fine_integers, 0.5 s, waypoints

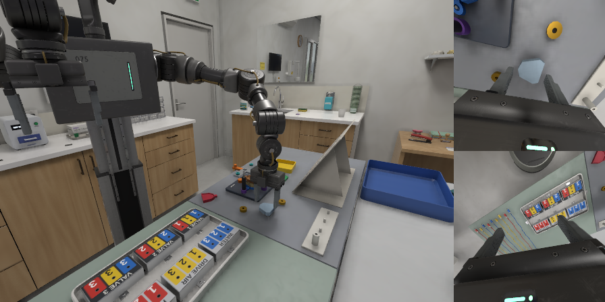R 460 -140 387, 0 0 -100, 0 100 0, 110. L 570 366 45, 0 0 -100, 96 28 0, 64. Camera 1003 -117 465, -76 55 -33, 60 80 -3
45971,-14036,38675,14,-31408,6,11000,57044,36552,4468,18769,25139,8,6410

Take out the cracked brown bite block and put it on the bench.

45948,-14043,38685,19,-31412,5,11000,51249,39272,11483,18775,25145,-24,7310
